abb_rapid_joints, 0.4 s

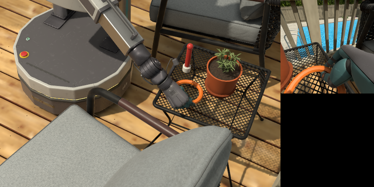R joints -71 67 160 45 -22 -1, 208 736 465, -49 42 -77, 64 77 1, 0, tips 16 35 121, 16 62 122, 7 32 70, -8 28 65, -17 31 56. Torso joints 355. Camera 1323 1057 1940, -56 -28 -78, -48 88 3
MoveAbsJ [-70.8,67.3,160.2,45.0,-22.2,-1.0], vmax, fine, tool0;
g_MoveTo 0.0;
Set_thumb [15.7,35.4,121.5];
Set_index [16.3,62.1,122.2];
Set_middle [6.8,32.1,70.4];
Set_ring [-7.8,28.1,64.7];
Set_little [-16.8,31.1,56.5];
Set_torso [355.4];

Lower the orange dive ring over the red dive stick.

MoveAbsJ [-69.7,74.8,142.4,38.1,-29.9,5.2], vmax, fine, tool0;
Set_thumb [20.0,66.6,105.0];
Set_index [21.7,30.0,108.2];
Set_middle [6.8,31.9,70.1];
Set_ring [-7.9,28.1,63.4];
Set_little [-16.3,31.0,57.5];
